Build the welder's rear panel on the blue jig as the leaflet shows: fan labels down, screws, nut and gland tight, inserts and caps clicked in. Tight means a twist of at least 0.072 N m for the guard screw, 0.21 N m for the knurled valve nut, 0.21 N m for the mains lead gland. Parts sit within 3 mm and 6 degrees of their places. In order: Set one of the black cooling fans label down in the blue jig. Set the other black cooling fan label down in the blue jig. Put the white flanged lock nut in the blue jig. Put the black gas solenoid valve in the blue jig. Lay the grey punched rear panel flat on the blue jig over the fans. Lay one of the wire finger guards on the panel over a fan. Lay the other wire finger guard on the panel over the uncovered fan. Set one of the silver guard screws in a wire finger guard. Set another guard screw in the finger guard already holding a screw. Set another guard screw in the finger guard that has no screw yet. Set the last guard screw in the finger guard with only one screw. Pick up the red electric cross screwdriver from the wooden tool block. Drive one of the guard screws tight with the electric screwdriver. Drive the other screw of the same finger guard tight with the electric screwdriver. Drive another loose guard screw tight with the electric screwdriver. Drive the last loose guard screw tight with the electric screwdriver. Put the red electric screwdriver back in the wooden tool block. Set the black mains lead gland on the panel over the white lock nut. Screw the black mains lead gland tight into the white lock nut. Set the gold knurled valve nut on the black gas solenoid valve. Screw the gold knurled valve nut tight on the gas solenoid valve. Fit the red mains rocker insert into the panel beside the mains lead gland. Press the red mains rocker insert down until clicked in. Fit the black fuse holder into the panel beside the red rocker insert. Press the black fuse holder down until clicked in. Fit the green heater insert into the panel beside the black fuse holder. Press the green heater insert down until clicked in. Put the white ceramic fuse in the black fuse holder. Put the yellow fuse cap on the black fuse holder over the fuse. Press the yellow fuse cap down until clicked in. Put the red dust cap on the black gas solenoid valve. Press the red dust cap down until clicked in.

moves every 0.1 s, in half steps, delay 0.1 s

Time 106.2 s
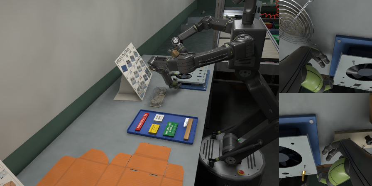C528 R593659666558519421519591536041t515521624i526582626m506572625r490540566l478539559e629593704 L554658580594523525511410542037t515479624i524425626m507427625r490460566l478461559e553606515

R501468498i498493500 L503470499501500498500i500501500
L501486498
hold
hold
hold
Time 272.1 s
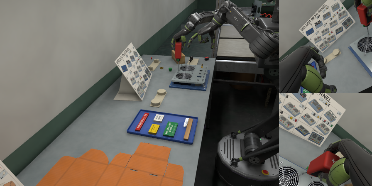C528 R557618624498600498407498537035t512522623i523571625m506573625r490543555l478542551e639576667 L583595548501600501594499466061t514494625i519469588m504368619r491467568l481466562e623574470

hold
Rm500479492
hold
R504510502
hold
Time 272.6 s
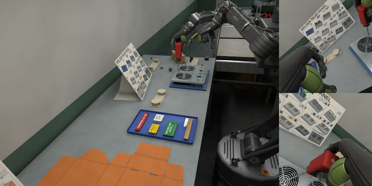C528 R557618624498600498407499537035t514521624i523571625m506572625r490543555l478542551e639576666 L583595548501600501594500466061t514494625i519469588m504368619r491467568l481466562e623574470

hold
R503510503
hold
hold
hold
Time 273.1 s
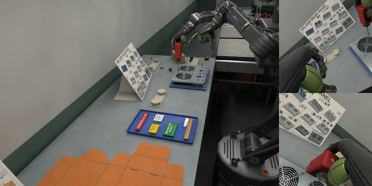C528 R557618624498600498407498538035t517521624i523572625m506572625r490543555l478542551e639577667 L583595548501600501594500466061t514494625i519469588m504368619r491467568l481466562e623574470

hold
hold
R503506503501500498500
R505502504501498498500
R505500504500494500500
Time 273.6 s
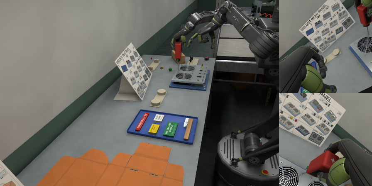C528 R557618624498600498407499537035t515521624i523572625m506572625r490543555l478542551e639577666 L583595548501600501594499466061t514494625i519469588m504368619r491467568l481466562e623574470

R504498502500492500500t507543481m499480492
R504498502500492500500
R504496502499492502500
R504494502
Rt504543481
